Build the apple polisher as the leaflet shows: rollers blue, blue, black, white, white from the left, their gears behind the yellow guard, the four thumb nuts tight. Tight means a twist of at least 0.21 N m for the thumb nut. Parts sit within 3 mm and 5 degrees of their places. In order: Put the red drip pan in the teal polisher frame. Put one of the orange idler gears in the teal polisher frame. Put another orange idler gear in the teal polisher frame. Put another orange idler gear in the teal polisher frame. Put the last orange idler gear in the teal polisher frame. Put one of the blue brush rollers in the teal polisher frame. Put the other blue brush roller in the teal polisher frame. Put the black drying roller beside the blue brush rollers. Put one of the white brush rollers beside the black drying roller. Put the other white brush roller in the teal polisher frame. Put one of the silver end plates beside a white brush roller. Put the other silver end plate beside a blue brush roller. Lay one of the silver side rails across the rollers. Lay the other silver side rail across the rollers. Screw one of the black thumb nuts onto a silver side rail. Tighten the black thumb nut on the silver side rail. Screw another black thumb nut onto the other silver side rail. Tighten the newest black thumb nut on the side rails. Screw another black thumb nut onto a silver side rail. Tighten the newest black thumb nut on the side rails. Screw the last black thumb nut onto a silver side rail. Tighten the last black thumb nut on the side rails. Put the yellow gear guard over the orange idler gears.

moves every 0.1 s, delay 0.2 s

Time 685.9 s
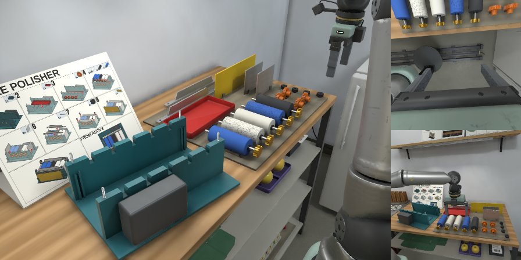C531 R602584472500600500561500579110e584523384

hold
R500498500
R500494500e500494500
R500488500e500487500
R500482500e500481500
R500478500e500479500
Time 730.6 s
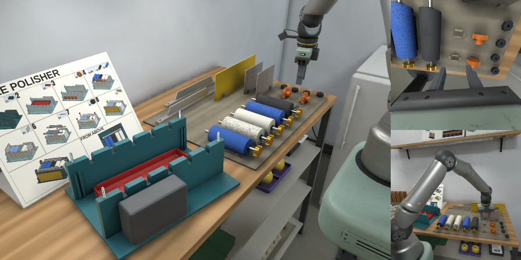C531 R602618534500600500548500587044e611504464

R512520507500505500500
R503513502
hold
R500500500
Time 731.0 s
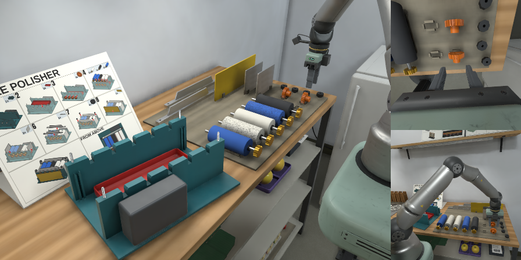C531 R611626539500600499560501580044e614511470

hold
R500501500
R500509500500501500500
R500518500
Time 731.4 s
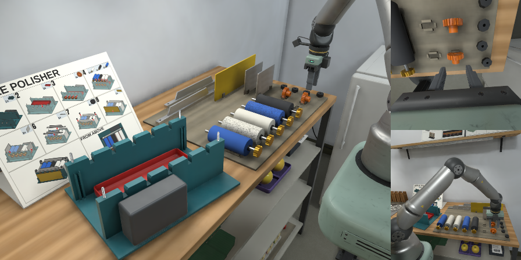C531 R612626540500600500560500580044e614511470

R500522500500501500500
R500522500
R500521499
R500517500
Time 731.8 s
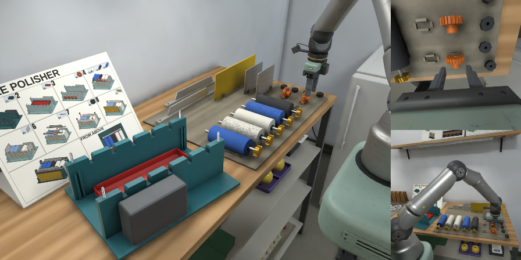C531 R612635539500600500561501579044e614515473

R500510500
hold
hold
R500500500500500500460
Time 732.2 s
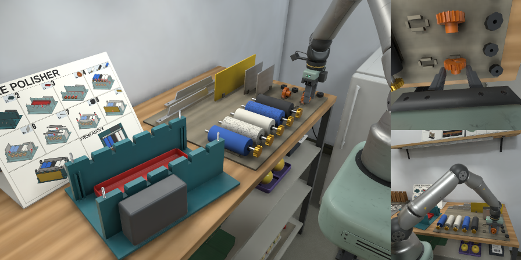C531 R612640540500600500561500579044e614518475

R500500500500500500460
R500500500500500500460
R500500500500500500490
R500500500500500500490
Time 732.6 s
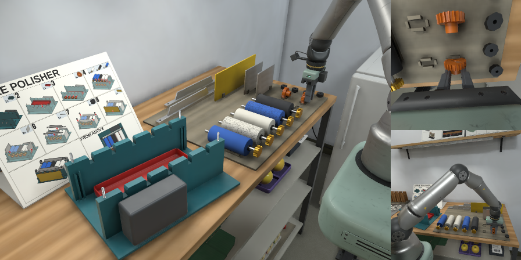C531 R612640540500600500561500579021e614518475

R500500500500500500490
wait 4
R499486499500498500500
R495473498500495500500
R484466492500490500500
R472467485500484500500
R463472482500482499500
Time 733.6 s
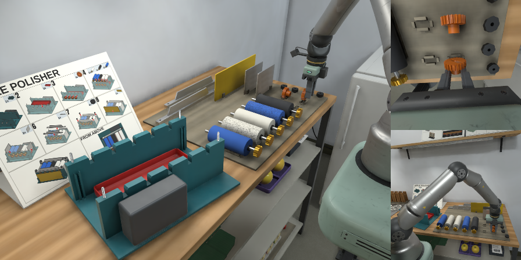C531 R610632539500600500557500582021e613512471

R460479480500482500500
R459486480499481500500
R460488479499481500500
R460491480500481500500
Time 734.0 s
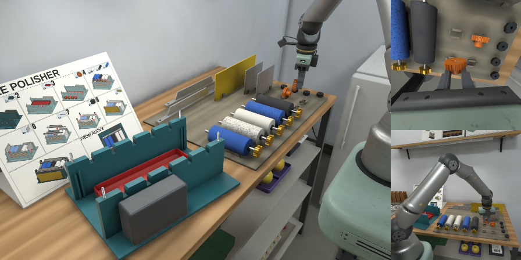C531 R594621531500600500532500595021e607503463

R461492481500481500500
R462494481500481500500
R463495482500481500500
R464495482500481501500
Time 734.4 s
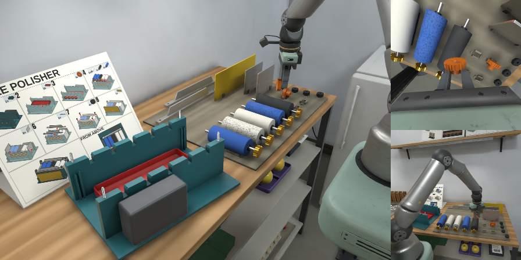C531 R577617522500600500504500600021e602499458

R464496482499482501500
R465497482500482500500
R465497483500481500500
R466497483500481500500
